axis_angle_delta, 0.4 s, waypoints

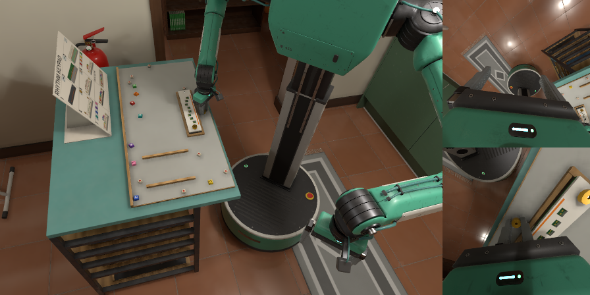R 126 -405 28, 0 -1 -100, 99 -10 0, 20. L 629 246 303, 0 0 -100, 0 -100 0, 110. Base. Camera 1039 115 1063, -57 -26 -78, -48 87 6

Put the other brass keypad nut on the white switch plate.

right position: 0.0 0.0 1.0; rotation: 0.31 -0.95 0.03 0.8; gripper: 1.1
left position: 0.0 0.0 0.0; rotation: -0.82 -0.54 0.19 0.1
base: 0.0 0.0 0.0
